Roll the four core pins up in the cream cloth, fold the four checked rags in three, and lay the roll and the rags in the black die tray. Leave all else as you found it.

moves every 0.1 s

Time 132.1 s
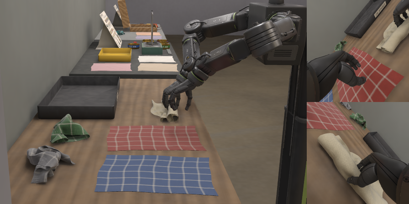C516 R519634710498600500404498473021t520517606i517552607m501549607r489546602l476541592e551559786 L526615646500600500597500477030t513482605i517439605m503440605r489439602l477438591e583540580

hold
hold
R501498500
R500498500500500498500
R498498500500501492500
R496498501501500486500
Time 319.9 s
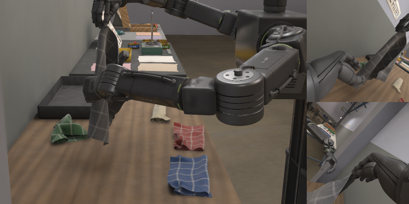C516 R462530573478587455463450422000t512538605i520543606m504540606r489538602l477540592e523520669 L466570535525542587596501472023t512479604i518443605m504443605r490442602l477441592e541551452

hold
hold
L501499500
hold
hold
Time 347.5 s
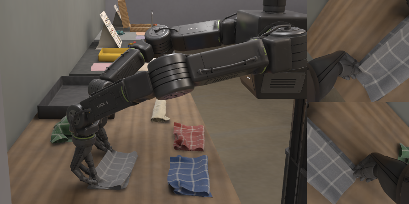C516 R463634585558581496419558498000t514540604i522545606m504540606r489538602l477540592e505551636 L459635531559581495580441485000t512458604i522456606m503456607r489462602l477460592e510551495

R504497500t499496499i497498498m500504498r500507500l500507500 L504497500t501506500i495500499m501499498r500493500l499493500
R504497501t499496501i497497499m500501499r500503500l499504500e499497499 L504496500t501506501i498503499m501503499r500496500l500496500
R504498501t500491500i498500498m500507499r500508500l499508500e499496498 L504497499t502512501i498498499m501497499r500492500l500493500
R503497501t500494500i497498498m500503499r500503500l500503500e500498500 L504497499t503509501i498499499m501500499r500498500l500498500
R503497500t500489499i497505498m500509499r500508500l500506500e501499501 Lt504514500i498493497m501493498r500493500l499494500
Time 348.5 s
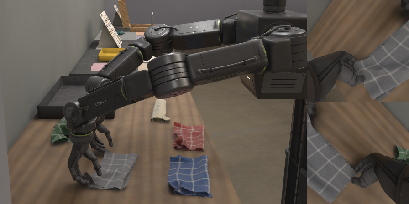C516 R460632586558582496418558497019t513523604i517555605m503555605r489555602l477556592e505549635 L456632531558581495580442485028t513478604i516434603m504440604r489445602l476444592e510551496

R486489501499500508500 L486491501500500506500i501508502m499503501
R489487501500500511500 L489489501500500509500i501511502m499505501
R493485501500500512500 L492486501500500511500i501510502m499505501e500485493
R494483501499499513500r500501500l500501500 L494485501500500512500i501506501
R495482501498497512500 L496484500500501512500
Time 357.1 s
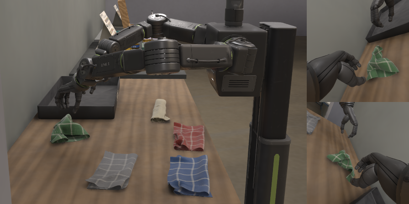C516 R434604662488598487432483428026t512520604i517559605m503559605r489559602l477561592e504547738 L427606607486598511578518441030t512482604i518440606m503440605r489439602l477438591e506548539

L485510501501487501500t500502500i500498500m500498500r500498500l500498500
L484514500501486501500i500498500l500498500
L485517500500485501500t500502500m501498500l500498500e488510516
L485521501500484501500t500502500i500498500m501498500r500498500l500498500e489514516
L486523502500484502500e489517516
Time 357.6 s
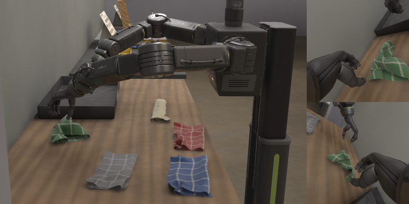C516 R434604662488598487432483428026t512520604i517559605m503559605r489559602l477561592e504547738 L421611608483598508588519456034t512484604i518437606m504437605r489437602l477435592e502551545

L488525501500484502500t500503500i500498500m500498500r500498500l500498500e489519516
L489525502500485502500r500498500e491522517
L491526501500487501500i500498500m500498500r500498500l500498500e492522516
R501499499 L492527502501489501500t500502500m500498500l500498500
L494530501i500498500r500499500
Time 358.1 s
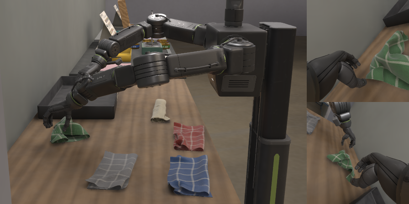C516 R434604662488598487432483428026t512520604i517559605m503559605r489559602l477561592e504547738 L415624608480598505595521477040t512487604i518434606m504434605r489434602l477432592e498560551

L495531501r500499500
L496531501
L497527502
L499518501
hold
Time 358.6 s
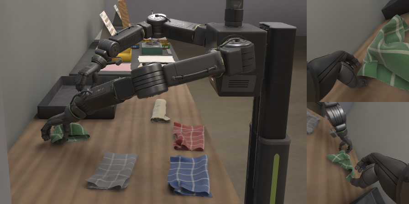C516 R434605662488598487432483428026t512520604i517559605m503559605r489559602l477561592e504547738 L413635609480598505595521478042t512488604i518433606m504434605r489433602l477431592e497568555

hold
L502500500
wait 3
L501499499t501498500i500501500m500501500r500503500l500503500
L501499498499500500500t501492499i500504499m500502499r500506500l500506500
Lt500495500i500505500m500505500r500505500
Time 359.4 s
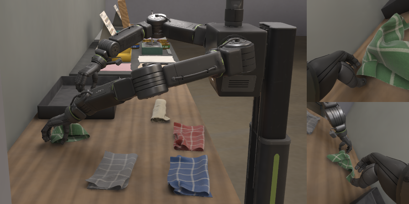C516 R434605662488598487432483428026t512520604i517559605m503559605r489559602l477561592e504547738 L413635609480598504595521478036t513484604i518436605m504435605r489437602l477436592e497569555

Lt500498500i500502500m500501500
Lt500492499i499505500m500503500r500501500
Lt500501500i500501500m499500500
Lt501493499i500505499m500503499
Lt500501501i500502500m500502500r500503500l500503500
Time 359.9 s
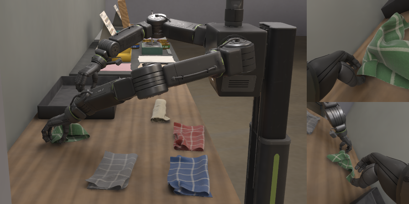C516 R434605662488598487432483428026t512520604i517559605m503559605r489559602l477561592e504547738 L413635608480598504595521478027t513479604i518441605m503438605r489439602l477437592e497568555

Lt500499500i500503500m500505500
Lt500499500i500501500m500500501r500503500
Lt501490498i500505499m500502500
Lt500497500i500503500m500504500r500504500l500503500
Li500501500m500502500
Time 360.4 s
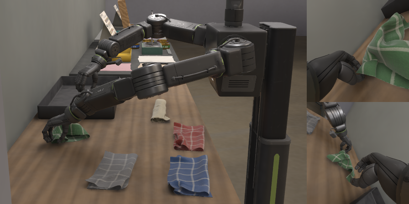C516 R434605662488598487432483428026t512520604i517559605m503559605r489559602l477561592e504547738 L413635608480598504595521478017t513474604i518445605m503443605r489443602l477441592e497568555

Lt500495498i500504499m500504499r500506500l500506500
Lt501485495i500509497m500505498r500505500l500505500
Lt501483494i500510497m500506498l500504500
Ll500502500
Lm500503500r500502500l500502500
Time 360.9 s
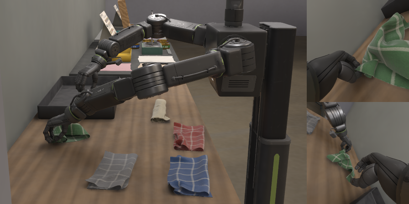C516 R434605662488598487432483428026t512520604i517559605m503559605r489559602l477561592e504547738 L413635608480598504595521478000t513461599i518452603m503449603r489449602l477448592e497568555

Lt501495498i499505499r500502500l500503500
Lt501495498m500502500r500502500
Lt501494498i499506498m500503499r500502500l500502500
Lt501493498i500507498r500502500l500502500
Lr500502500
Lt501492497m500503499r500502500
Li499508498r500502500l500502500
Lm500504499
Lt501491496i499509497
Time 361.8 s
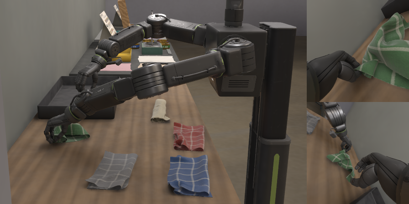C516 R434605662488598487432483428026t512520604i517559605m503559605r489559602l477561592e504547738 L413635608480598504595521478000t513461601i517452605m503451604r489455602l477453592e497568555

Lm501504499r500501500
Ll500501500
Lt502490496i500509497r500501500
Lm500504499
hold
Li500510496r500501500l500501500
Lt502489495m500505498
R502499500499500499500 L502496500500500499500
R504498501498500498500 L503489500500500497500i499510496
R505498502497501496500m500501500 L504481500500500496500e496483501
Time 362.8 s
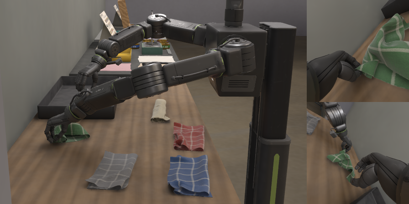C516 R434605662489598486432483428026t512520604i517559605m503559605r489559602l477561592e504547738 L413634608481598504596520478000t514461601i518452605m503452605r489456602l476455592e497567555

R507497502496501495500 L505476501500500495500e497479500
R507497502495501495500t500499500r500501500l500501500 L507472501499500495500e498476499
R508496502494501494500 L508470502499502496500
R508497502494502493500 L510468502499503497500
R509497503494502493500 L511466502500504497500
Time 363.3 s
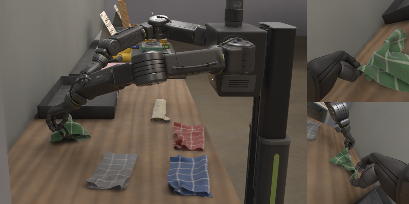C516 R437603663497598479430483431027t512519604i517559605m503559605r489560602l477562592e506549740 L416623609487599503596514476000t513461601i518452605m503452605r489456602l476455592e497558553

R509497503493502492500i500501500 L512464502500504497500
R510497503493501492500 L514462502500505498500
R510496503492501491500t500499500m500501500r500501500l500501500 L516461503499505498500e505477492
R510497504492502491500 L517460503499505498500e506476492
R510496504492502491500i500501500 L518460503499506498500e507476492
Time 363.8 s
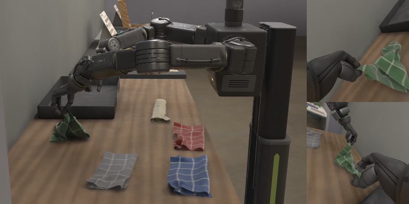C516 R441602664507595470427485434028t512519604i517560605m503560605r489560603l477562592e508552743 L421609610490599503595511471000t513461601i518452605m503452605r489456602l476455592e500549549

R511497504492502491500 L519459503500507499500
R511497503492502491500t500499500m500501500 L521459504501509501500
R511497504492502490500 L523458504502511502500
R511497503492502490500r500501500l500501500 L525459504502512503500
R511496504492502490500 L526459503503513504500
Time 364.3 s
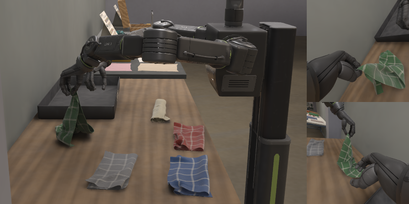C516 R446601665520588458422488438030t512518604i517561605m503561605r489561603l477563592e511555746 L430591612489599506590512458000t513461601i518452605m503452605r489456602l476455592e505541542

R511497504492502490500t501499500i500501500 L527460503503513504500e517485483
R511496504492502491500 L527461503503513504500e516487485
R511497504492502491500m500501500l500501500 L526463503502512504500
R511497504491502491500t500499500 L525466503503512504500
R511497503492502491500r500501500 L523468503504512505500
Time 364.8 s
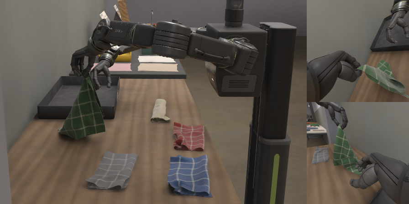C516 R450600667530579447419491442032t513517604i517562605m503562605r489562603l477564592e514558749 L440575614484598512580520443000t513461601i518453605m503453604r489456602l476455592e512536535

R511497503492502491500 L522471502505512505500r500501500
R510497503493501491500i500501500 L521473502506511506500
R510497503493501491500 L520476501506510506500
R509497503493501492500t500499500m500501500l500501500 L518478500506509506500
R509498503493502493500 L517480501506509505500i499510496
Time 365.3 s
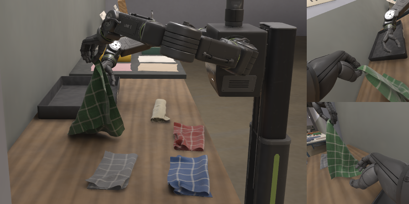C516 R454598668538569438417496444033t513516604i517563605m503562605r489563603l477564592e517560751 L448564615479595522568531433000t513461601i518453605m503453604r489457602l476455592e518536529

R509498502494502493500 L515482501506509505500
R508498502494501494500 L514484501505508505500
R507498502495501494500r500501500 L512486500505507505500
R506499502495501495500 L511488500504507504500
R505498501496501496500 L509491500503505503500e505500496
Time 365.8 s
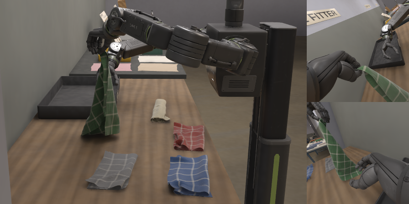C516 R457597669542560432415499447034t513516604i517563605m503563605r489563603l477565592e519562752 L454557615475592532557540429000t513461601i518453605m503453604r489457602l476455592e521539525

R504499501 L506494500
hold
L502499500501501500500
hold
hold
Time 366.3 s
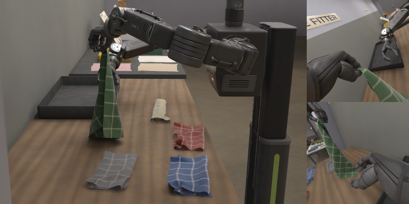C516 R458597669543557430415499447034t513516604i517563605m503563605r489564603l477565592e520563753 L455556615475591534555542428000t513461601i518453605m503453604r489457602l476455592e522538525

hold
hold
hold
R502499499
hold
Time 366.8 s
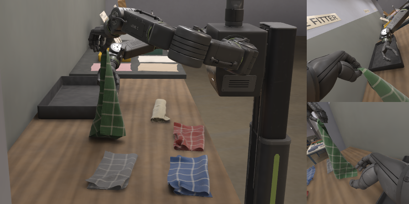C516 R458597669543557430415499447034t513516604i517563605m503563605r489564603l477565592e520563753 L455556615475590534555543428000t513461601i518453605m503453604r489457602l476455592e522538525

hold
hold
hold
hold
hold
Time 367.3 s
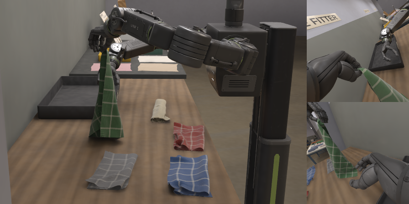C516 R458597669543557430415499447034t513516604i517563605m503563605r489564603l477565592e520563753 L455556615475591534555543428000t513461601i518453605m503453604r489457602l476455592e522538525

R501498499e497497498 L501498500
R501493499e497491498 L501493500e499494501
R501485500e497483499 L501485500e499486501
R501476500e498478499 L502476500e499480501
R501470500e499474499 L502469500e498475501
